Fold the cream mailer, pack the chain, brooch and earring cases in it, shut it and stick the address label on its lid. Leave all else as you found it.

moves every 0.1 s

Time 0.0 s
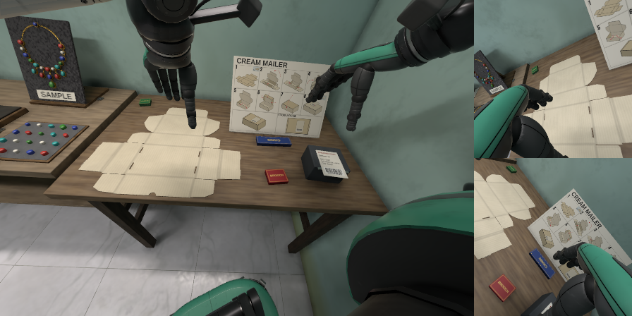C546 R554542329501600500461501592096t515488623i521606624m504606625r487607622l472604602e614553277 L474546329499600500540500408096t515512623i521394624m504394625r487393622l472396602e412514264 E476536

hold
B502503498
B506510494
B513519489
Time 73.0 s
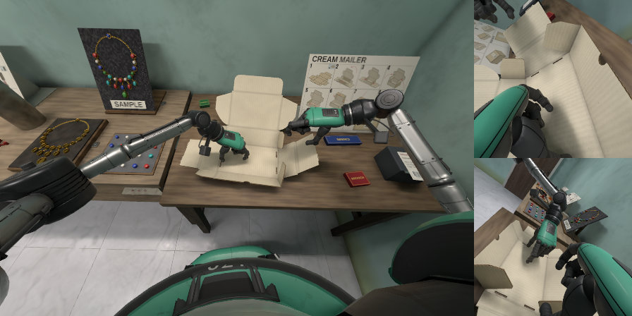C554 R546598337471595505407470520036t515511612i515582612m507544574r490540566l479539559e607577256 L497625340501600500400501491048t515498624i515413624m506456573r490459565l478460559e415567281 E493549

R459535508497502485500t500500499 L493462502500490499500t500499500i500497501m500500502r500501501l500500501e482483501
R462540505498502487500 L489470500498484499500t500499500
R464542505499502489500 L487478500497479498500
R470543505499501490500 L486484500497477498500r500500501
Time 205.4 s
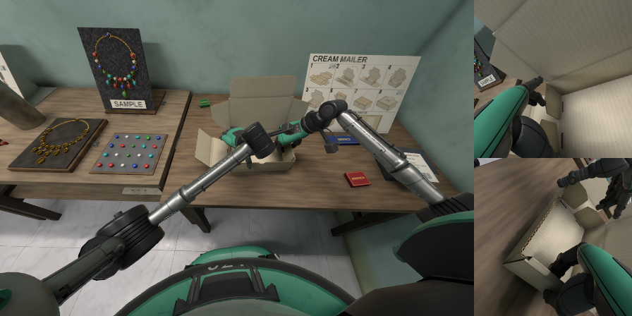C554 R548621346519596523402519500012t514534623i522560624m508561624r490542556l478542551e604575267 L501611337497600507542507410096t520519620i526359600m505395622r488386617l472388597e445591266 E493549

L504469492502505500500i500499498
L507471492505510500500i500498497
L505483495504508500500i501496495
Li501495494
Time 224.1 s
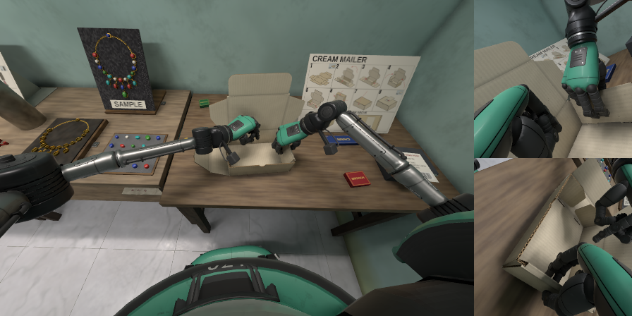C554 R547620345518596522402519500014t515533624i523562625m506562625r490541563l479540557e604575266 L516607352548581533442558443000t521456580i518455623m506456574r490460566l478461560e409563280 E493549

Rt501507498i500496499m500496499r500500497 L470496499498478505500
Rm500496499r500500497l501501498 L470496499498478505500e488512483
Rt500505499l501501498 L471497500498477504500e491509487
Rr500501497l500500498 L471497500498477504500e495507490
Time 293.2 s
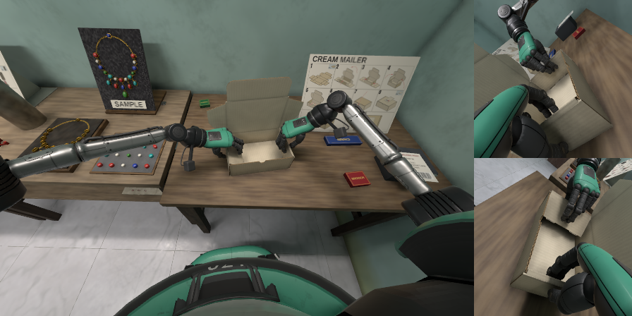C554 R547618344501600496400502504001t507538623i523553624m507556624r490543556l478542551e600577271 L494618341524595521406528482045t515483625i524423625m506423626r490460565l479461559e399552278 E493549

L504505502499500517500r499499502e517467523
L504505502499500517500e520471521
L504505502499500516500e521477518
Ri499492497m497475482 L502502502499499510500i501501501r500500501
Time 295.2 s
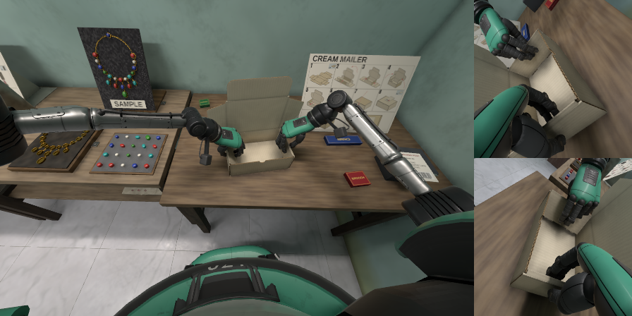C554 R547618344501600496400501504001t507538623i523553624m507556624r490543556l478542551e600577271 L493620341491598520402495481025t516472624i524432625m507433625r490459562l478460556e409537289 E493549

L497499500499500504500t500485496i499508498r500500499
L497499500500500504500t500485496i499509498m500508498r500500499l500500499
L496500500500500504500t501484495i499510497m500509497r500500499
L496500500499500504500t501483495i499511498m500510497r500500499
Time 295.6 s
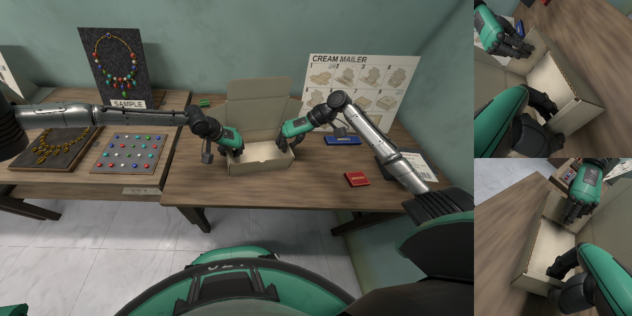C554 R547618344501600496400501504001t507538623i523553624m507556624r490543556l478542551e599577271 L493620341486597520402490481022t516470623i524433625m506434625r490458561l479460555e411535290 E493549

L496499500499499504500t500483494i499512497m499511496r500500499
L496499500500499505500t500482494i498513497m499512496l500499499
L495500500500500505500t500481493i498514496m499513495r500500499
L495500500499500504500t501480493m500513495
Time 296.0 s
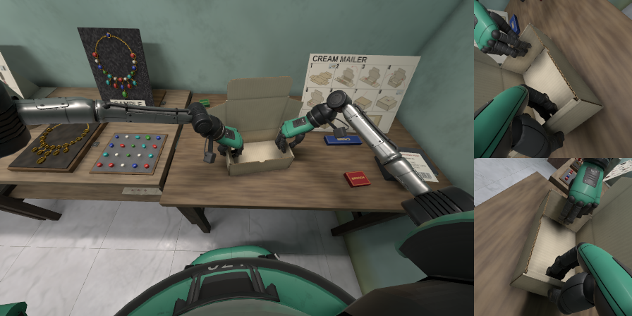C554 R547618344501600496400501504001t507538623i523553624m507556624r490543556l478542551e599577271 L492619341480596519403483482017t516467623i524434625m506435625r490458560l478459554e412534291 E493549

Lt501480493i498514496m500513495
Lt501480492i498515495m500514494l501500499
hold
Lt501478491i498517494m499516493r500500499
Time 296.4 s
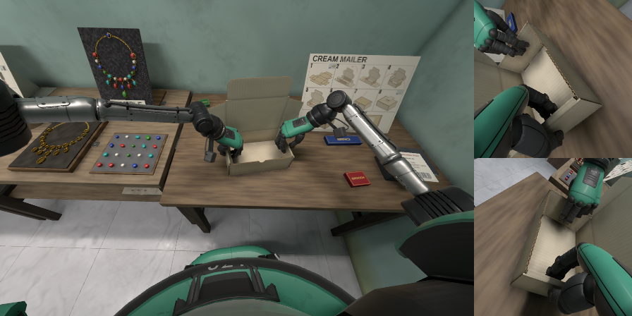C554 R547618344501600496400501504001t507538623i523553624m507556624r490543556l478542551e599577271 L491619341478596518404481482015t516465623i524435625m506436625r490458559l479459553e413533291 E493549

hold
Lt501476490i497518494m499517493
Lt502475490
Lt502474489i498518494m500517492l500500499
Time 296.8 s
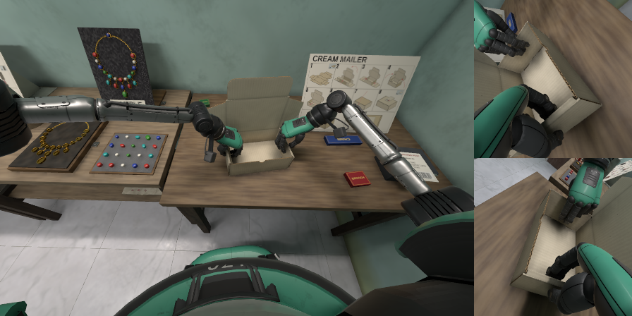C554 R547618344501600496400501504001t507538623i523553624m507556624r490543556l478542551e599577271 L491619341478596518404481482013t515465623i523436625m506437625r490457558l479459553e413533291 E493549

Lt502473488i498518493r500500499
Lt502473487i497519493m499518491
Lt502471486i496520492m498519490
hold
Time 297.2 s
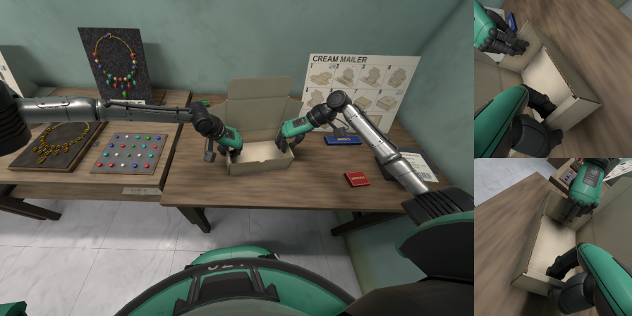C554 R547618344501600496400501504001t507538623i523553624m507556624r490543556l478542551e599577271 L491619341478596518404481482011t515464622i523437625m506438625r490457557l478459552e413533291 E493549

Lt503470486i498521492m499520490r500500499l500499499
Lt504469485
L500500500500500500500t504468483i497522491m500521489
hold
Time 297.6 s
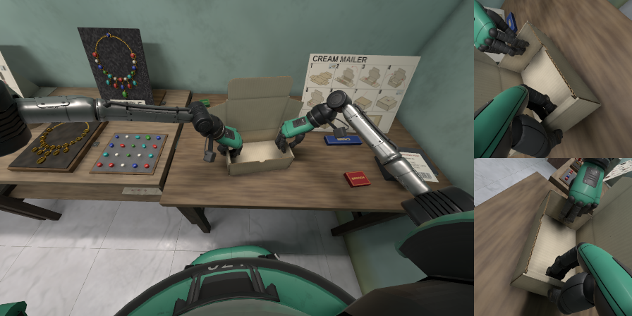C554 R547618344501600496400501504001t507538623i523553624m507556624r490543556l478542551e600577271 L491619341478596518404481482009t515463623i523439625m505439625r490457556l478458551e413533291 E493549

hold
hold
L500500500500500503500t502480492i500512496m497511495
L500500501499500505500t500496499i500502499m499502499
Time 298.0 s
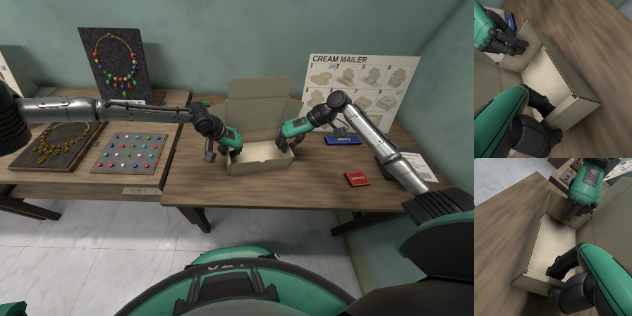C554 R547618344501600496400501504001t507538623i523553624m507556624r490543556l478542551e600577271 L491619341478596518404481482008t515463622i521440625m509440624r490457556l478458551e413533291 E493549

L500500501499500506500t500501500i500499500m500499500
L500500501499499506500t500501500i499499500m501499500
Lt500502500i499500500m501499500
L500500500500500502500i499499499m500499499
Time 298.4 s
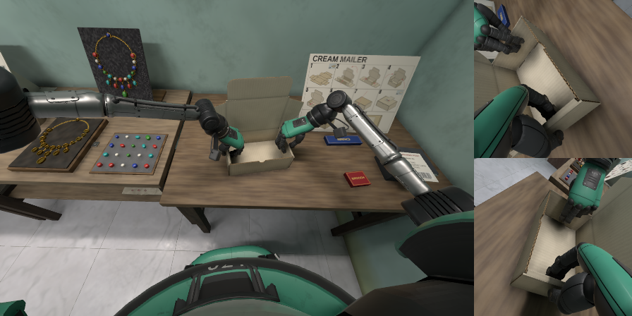C554 R547618344501600496400501504001t507538623i523553624m507556624r490543556l478542551e599577271 L491619341470594517406473481014t515466623i522436626m509437625r490457556l478458551e417532292 E493549

Lt500506500i500497499m500496499r500501502l500501502
Lt500506501i501497499m499496500r500503504l501502503
Lt500505501i502497500m499497501r500503504l501502505
Lt500503501m498499501r500501505l500501503
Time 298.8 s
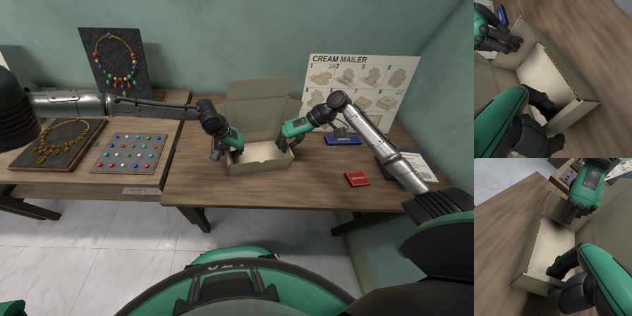C554 R547618344501600496400501504001t507538623i523553624m507556624r490543556l478542551e600577271 L491619341469594517406472481025t515471624i523431625m508432625r490460560l479460554e417532293 E493549

Li501500500m498500500r500500504
Li501501500m498500500r500499503l500500502
Lt500498500i500499500r500500503l501500504
Lt500496500i499500500
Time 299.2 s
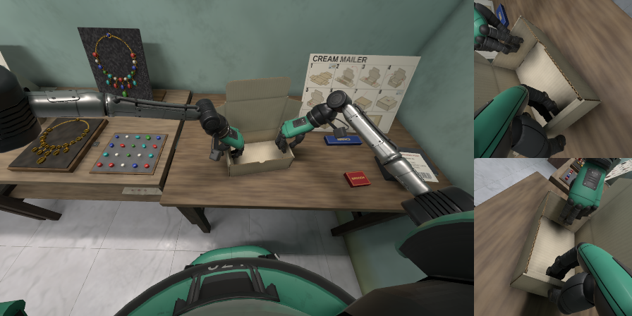C554 R547618344501600496400501504001t507538623i523553624m507556624r490543556l478542551e600577271 L491619341469594517406472481028t515473624i524429625m506431625r490459565l478461558e417532293 E493549

Lt500496500i499500500m501501500
Lt500496500m501501500
Lt500497500
Lt500497500
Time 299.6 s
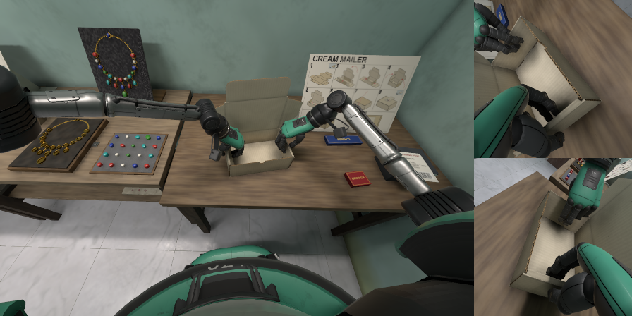C554 R547618344501600496400501504001t507538623i523553624m507556624r490543556l478542551e600577271 L491619341469594517406472482023t515468624i523428626m506430626r490460566l479461560e417532293 E493549

Lt500497500
Lt500497500
Lt500497500
Lt500497500
Lt500495498i500504499m500504498
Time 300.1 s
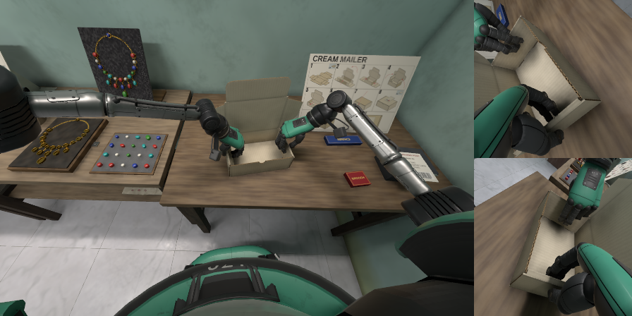C554 R547618344501600496400501504001t507538623i523553624m507556624r490543556l478542551e600577271 L491619341469594517406472481020t515464625i523428626m506430626r490460566l479461560e417532293 E493549

Lt502480491i499512497m499512495r500500498l500500498
Lt504467483i498519495m499519493r500500497
Lt505465480i498518494m499519492r500500497l501500497
L501500500r500500497
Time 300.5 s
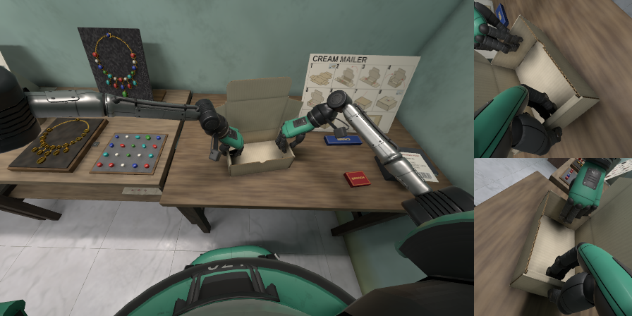C554 R547618344501600496400502504001t507538623i523553624m507556624r490543556l478542551e600577271 L491619341469594517406472482009t515459622i523435624m506436624r490460563l479461557e417532293 E493549

Li498515495r500500497l501500498
Lt505468482m499517492r500500497l500500498
L501500500500500498500r500500497l500500498
L501500500500500497500l500500498
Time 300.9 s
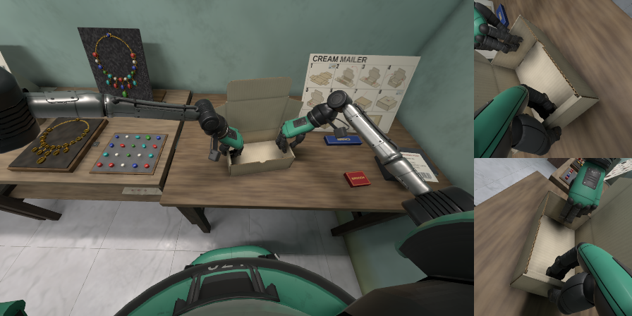C554 R547618344501600496400502504001t507538623i523553624m507556624r490543556l478542551e600577271 L490619341470594517405474482008t515458622i523435624m505436624r490460560l479460555e416532292 E493549

L501499500500500497500r500499497l500499498
L501499500501500496500
L500499500501500496500
L500499500501500496500i499516494r499499499l500499498
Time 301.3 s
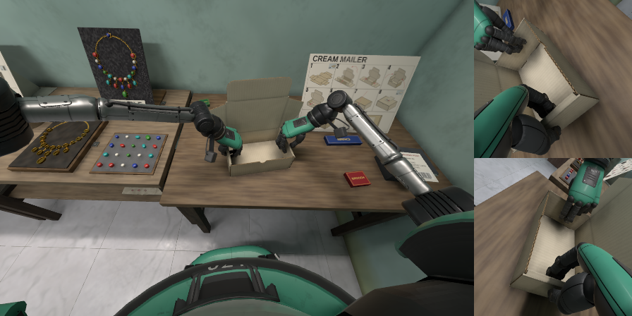C554 R547618344501600496400502504001t507538623i523553624m507556624r490543556l478542551e600577271 L490620341475595518404478482007t514458622i523435624m505436624r490459557l479460553e413533291 E493549

L500499501500500496500
L500500501500500497500
Lt505470483r500498499
hold
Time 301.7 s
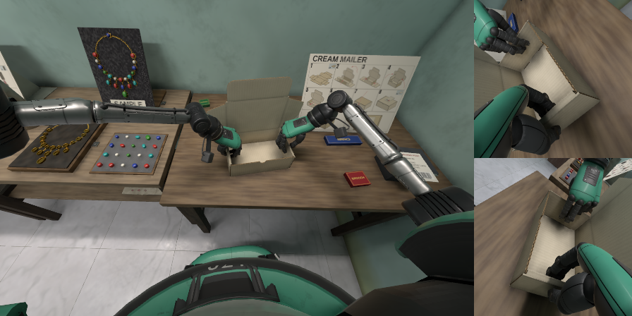C554 R547618344501600496400502504001t507538623i523553624m507556624r490543556l478542551e600577271 L490620341479596518403483482007t515457622i524435625m505436624r490458556l478459551e411534290 E493549

L501499500
hold
Rt508537481i498493497
L501500500500500499500
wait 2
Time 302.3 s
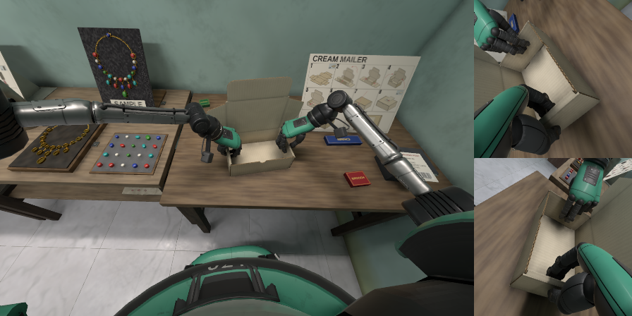C554 R547618344501600496400502504001t507538623i523553624m507556623r490543556l478542551e600577271 L490620341480596519403484482006t515457622i524435624m505436624r490457556l478459551e411534290 E493549

Rt507534483i499494498m498476484
Rt505527488i500498499m498480487
R499505499t504521492i500499500m499483491
R500507499t503518494i500499500m499486493 Lt505471484i497517494
R500509499t503515495i500500499m500488494
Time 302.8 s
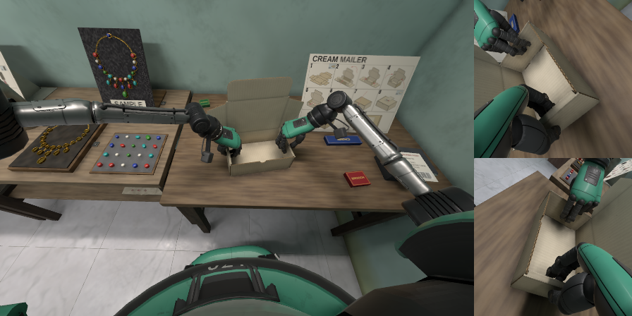C554 R547618344501600496400501504003t506537623i523553625m504556624r490543556l478542551e600577271 L490619341480596519403484482006t514457622i523435624m505436624r490457556l478459551e411534290 E493549

R501511500t504514496i500501500m501489495
R501512499t504512497m501490496
R501513499m500491497
R501512499t506511497i499497499m500493498
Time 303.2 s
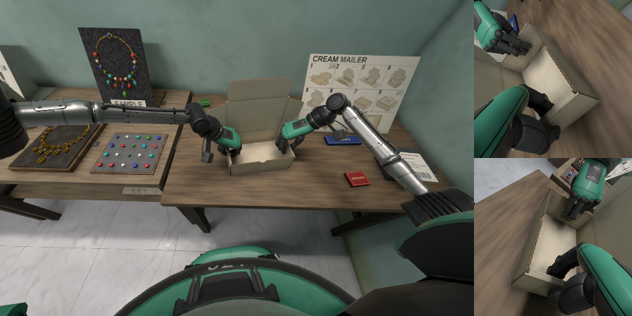C554 R547620344501600497400501503004t506536623i523554625m506555623r490544555l478542551e600577271 L490619341480596519403484482006t514457622i522435625m505436624r490457556l478459551e411535290 E493549

Rm499494498
hold
Ri500499500
Rt506510498
hold
Ri500500499
R501511499
R501513499 Lt506472485i499517493m501518492
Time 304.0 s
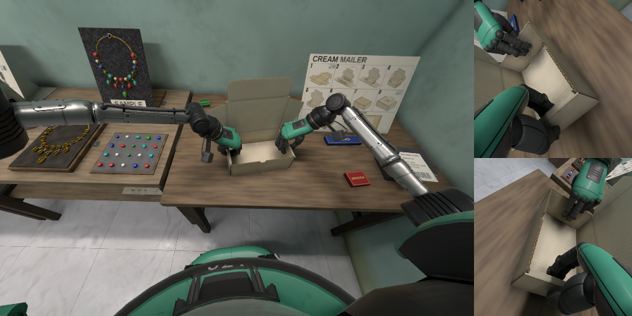C554 R547620344501600497400501503004t507535624i523553624m506555623r490544555l478542551e600577271 L490619341480596519403484482006t514457622i522435625m505436624r490457556l478459551e411534290 E493549

R501515498t509512497i500499500m500496500
R501516498
hold
hold
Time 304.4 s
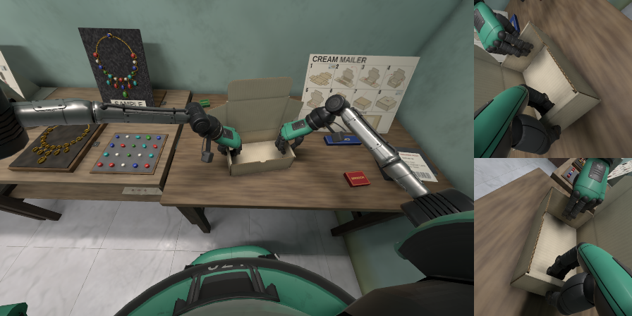C554 R547620345501600499400501503005t509534624i523553624m506555625r490544554l478542551e600578271 L490619341480596519403484481006t515457622i523436624m507436625r490457556l478459551e411535291 E493549

hold
L500501500500500498500
L499501500501500495500
L498501500501500493500
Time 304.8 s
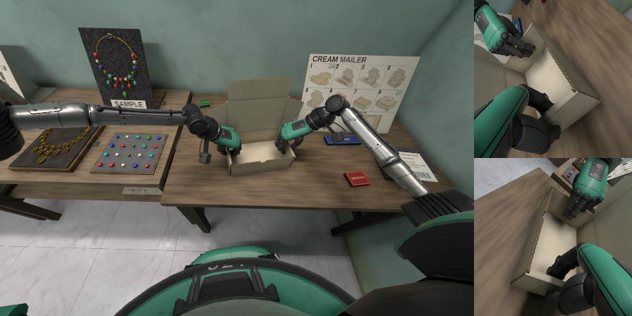C554 R547620345501600499400501503005t509534624i523553624m507555625r490544554l478542551e600578271 L490619341485597520402489481006t515457622i523436624m507436625r490457556l478459551e410535290 E493549

L498502500501500493500
L498502501500500493500
L498501501500500493500
hold
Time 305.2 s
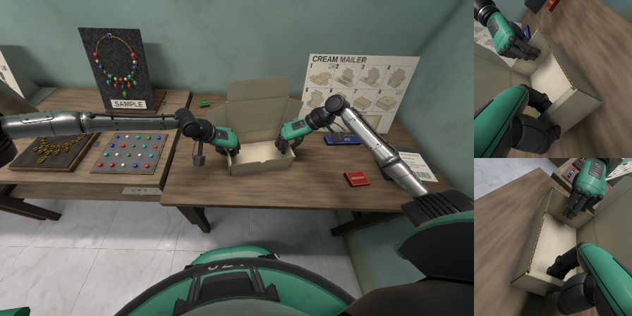C554 R547620345502600499400502503005t509534624i523553624m507555625r490544555l478542551e600578271 L490619341493597521402497482005t515457622i523436624m508436625r490456556l478459551e406538287 E493549

L498501501500499498500
hold
hold
L499504501t504476488i499514495m498516492
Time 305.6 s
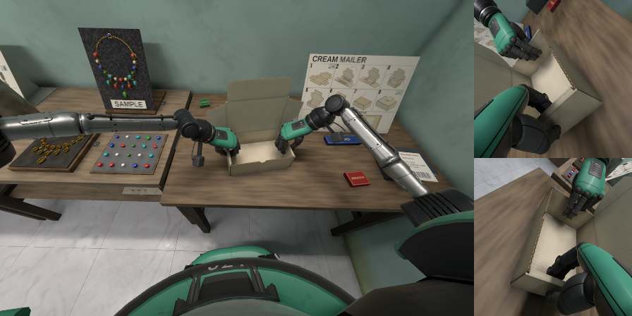C554 R547620345501600499400502503005t509534624i523553624m507555625r490544555l478542551e600578271 L490619341495597522402499481005t515457622i523436624m508436625r490456556l478459551e405538287 E493549

L499506501t503482492i499511497m498512494
L499508501t503486494i499508497m498511494e501501501
L499510501t502489496i499506498m498509495
L499513501t502491497i499505498m499508496
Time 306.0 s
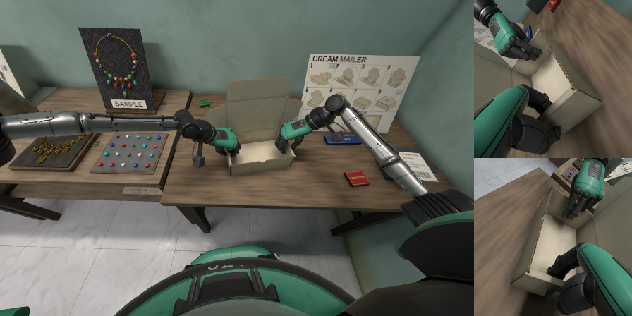C554 R547620345502600499400502503005t509534624i523553624m507555625r490544555l478542551e600578271 L490620342495597522402500481006t515458622i523437624m506437624r490456555l478459551e405538287 E493549

L499515501t502492497i500504499m499506497
L498515500t502488495i500502499m500504498
Lt501489496i500501500m500503499
L497515500
Lt501490496i500501500
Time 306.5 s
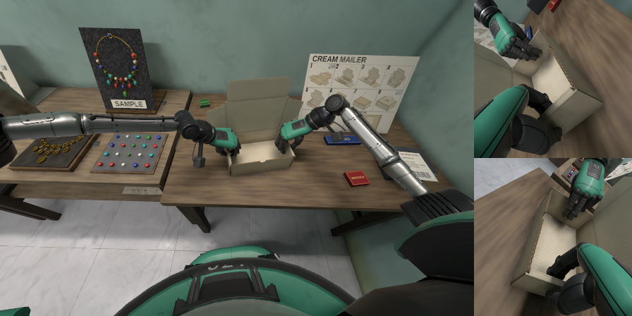C554 R547620345502600499400502503005t509534624i523553624m507555625r490544555l478542551e600578272 L491620342496597523402500481008t515460623i523437624m506437624r490456555l478459550e406538287 E493549

Li500501500m500503499
hold
Lt501490497
hold
L498517500m499502499
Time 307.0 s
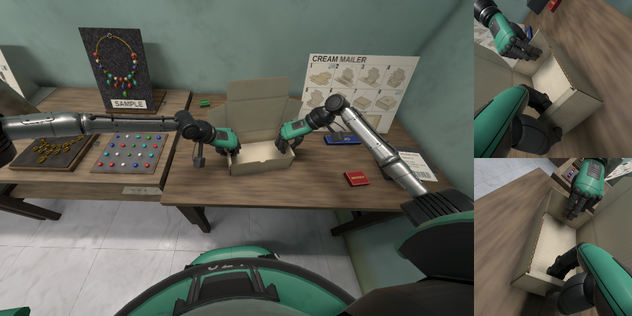C554 R547620345502600499400502503005t509534624i523553624m507555625r490544555l478542551e599578272 L491620342496597524402500481008t515460623i523437624m507437624r490456555l478459550e406538287 E493549

L498519500t501491497
L498520500
L498521500
hold
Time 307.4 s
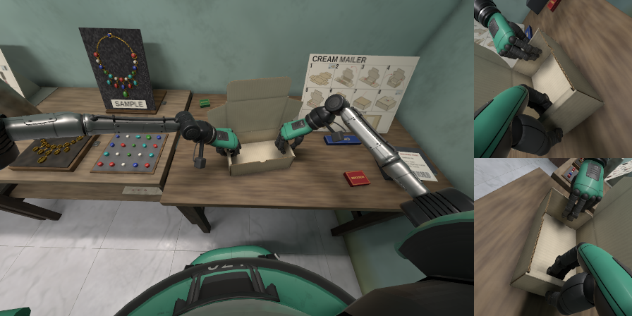C554 R547620345502600499400502503005t509534624i523553624m507555625r490544555l478542551e599578272 L491621342496597524402500481009t515462623i523438624m506438623r490456554l478459550e406539288 E493549

hold
hold
Lt502481492i499504499m500505498r500501502l500500501
Lt503472486i499509497m500510496
Lt504471486
Lt504470486i499509497m500510496r500500502
hold
hold
Lt504470485
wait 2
L497522499t503473487i499507497m499508496
L498524499t503475489i499506498m499507497
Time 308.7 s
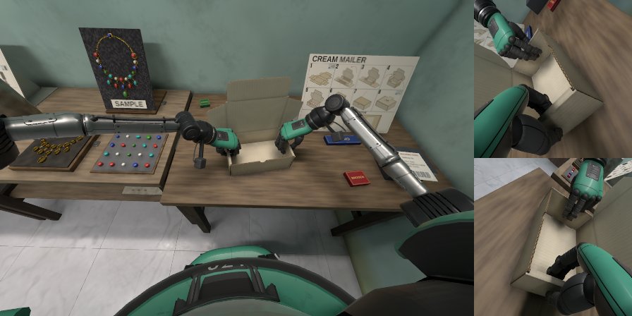C554 R547620345502600499400502503005t509534624i523553624m507555625r490544555l478542551e599578272 L491621343496597525402500481006t515461623i523440623m506440623r490457554l478459551e406539288 E493549

L498525499t503476489i499505498
L498526499t502477490m500506497
L498527499t502478491i500504499m500506498
hold
Lt502478491i500503499m499505498
hold
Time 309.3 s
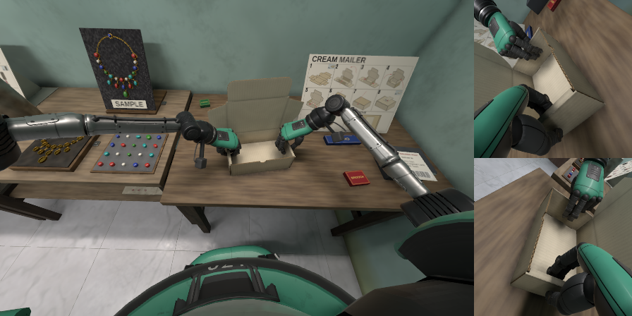C554 R547620345502600499400502503005t509534624i523553624m507555625r490544555l478542551e600578272 L491621343496597525402501481007t515462624i523440623m506440623r490457554l478459551e406539288 E493549

Lt502479491
hold
L497525499t502481493i499502500m500504499
L498519499497500501500t502484494i499500500m500502499
L498513500498500500500t501486495i500499500
L499508500499500500500t501488496m500501500
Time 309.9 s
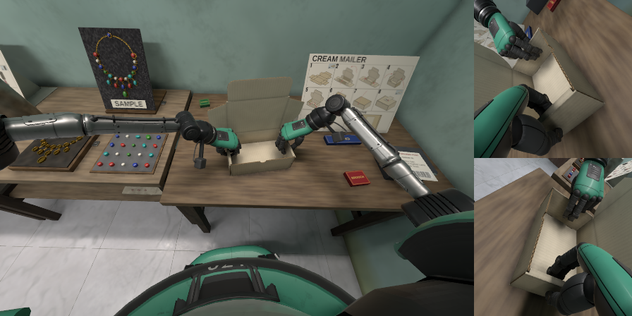C554 R547620345502600499400502503005t509534624i523553624m506555625r490544554l478542551e600578271 L491620342496597525402501482008t515461623i523438624m506439623r490456555l478459551e406539288 E493549

L501504501t501489497i500499500
L502503501498500506500t501491497
L503504501497500511500m500502499e518489511
R501514500 L504504502497500514500
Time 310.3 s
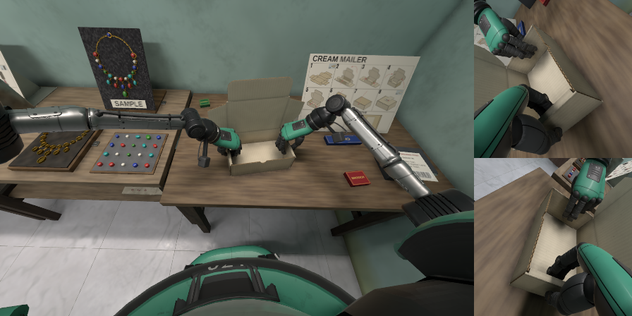C554 R547620344502600499400502503005t509534624i523553624m506555625r490544554l478542551e600578271 L491621342486596523402490482007t515460623i523438624m506439624r490457556l478459551e409537289 E493549

L504503502497499515500t501492498
L504503502497499514500
L503503502497500513500
L502503503498500508500
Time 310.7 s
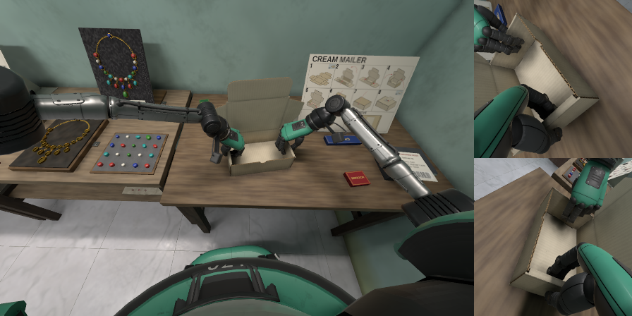C554 R547621345502600499400502503005t509534624i523553624m506554625r490544554l478542551e600578271 L491621342467592520406471482007t515461624i523437624m506439623r490457556l478459551e418533294 E493549

L502502502
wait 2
Lm500501500
Lt502488496i500502500m500503500
Lt504476489i500508498m500508497r500501501l501500501
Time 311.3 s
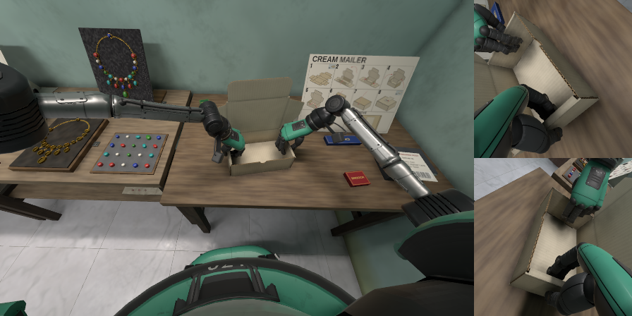C554 R547621345502600499400502503005t509533624i523553624m506554625r490544554l478542551e600578271 L491621342467592520406470482006t515460624i523438624m506440624r490457556l478459551e419533294 E493549

Lt506464479i499515495m500514493
Lt506463478m499515492l501500500
Lm499516492r500499499
L501502502500500498500i498513495
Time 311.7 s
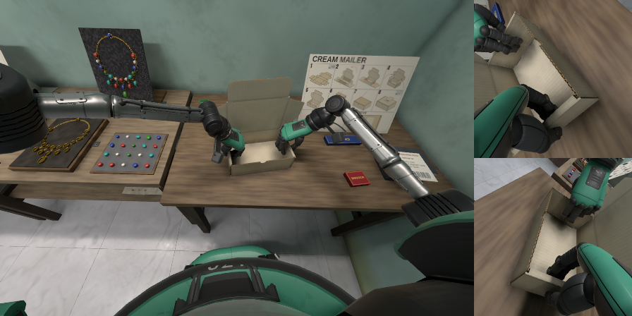C554 R547621345502600499400502503005t509533624i523553624m506554625r490544554l478542551e600578271 L491621342467592520406471482004t515459623i524440624m506440623r490457556l478459552e419533294 E493549

L501502502501500495500t506463478l500499499
L500502501501500494500
L501502501500500494500
L501502501500500496500
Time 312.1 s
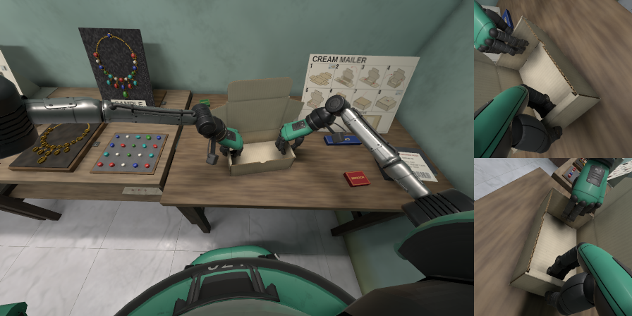C554 R547621344502600499400502503005t509533624i523553624m506554625r490544554l478542551e600578271 L491621342475594522404478482004t516459623i524440624m507440623r490457556l478458551e415534292 E493549

hold
hold
L501503502500500495500t505467481i497512495m498515493
L500504501501500489500t505471485i498510496m499512494
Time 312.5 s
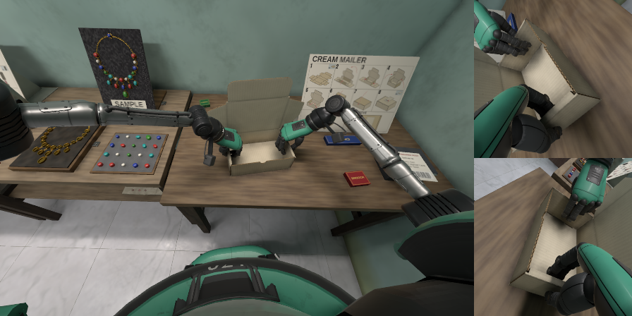C554 R547621345502600499400502503005t509533624i523553624m506554625r490544554l478542551e600578271 L491621342481596523403485482003t515459623i523440624m506440623r490457556l478458551e413535291 E493549

L500505501501500488500t504475488i499508498m499510496
L500508502501500490500t504477489i499506498m500508496
L500511502501500493500t504478490i499504499m499507497
L499513502500499495500t504478491i500502499m500505498
